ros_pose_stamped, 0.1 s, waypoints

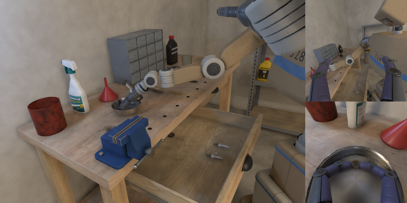R 673 -480 177, 72 -26 -64, -33 -94 0, 16, tips 0 -17 130, 0 15 131. L 342 72 615, -46 -89 -7, -88 46 -9, 126, tips 0 75 146, 0 -74 147. Camera 632 494 656, -12 -89 -43, -98 17 -8
right_pose: {position: {x: 0.6734, y: -0.4795, z: 0.1772}, orientation: {x: 0.892, y: -0.153, z: 0.419, w: 0.073}}
right_gripper: {position: 0.0162}
right_thumb: {thumb_x: 0.0000, thumb_y: -0.0173, thumb_z: 0.1301}
right_index: {index_x: 0.0000, index_y: 0.0155, index_z: 0.1311}
left_pose: {position: {x: 0.3424, y: 0.0717, z: 0.6149}, orientation: {x: 0.353, y: -0.641, z: 0.381, w: 0.566}}
left_gripper: {position: 0.1261}
left_thumb: {thumb_x: 0.0000, thumb_y: 0.0746, thumb_z: 0.1460}
left_index: {index_x: 0.0000, index_y: -0.0741, index_z: 0.1465}

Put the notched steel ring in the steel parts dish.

right_pose: {position: {x: 0.6719, y: -0.4783, z: 0.1779}, orientation: {x: 0.891, y: -0.154, z: 0.421, w: 0.069}}
right_gripper: {position: 0.0015}
right_thumb: {thumb_x: 0.0000, thumb_y: -0.0143, thumb_z: 0.1282}
right_index: {index_x: 0.0000, index_y: 0.0125, index_z: 0.1301}
left_pose: {position: {x: 0.3424, y: 0.0716, z: 0.6148}, orientation: {x: 0.353, y: -0.641, z: 0.380, w: 0.566}}
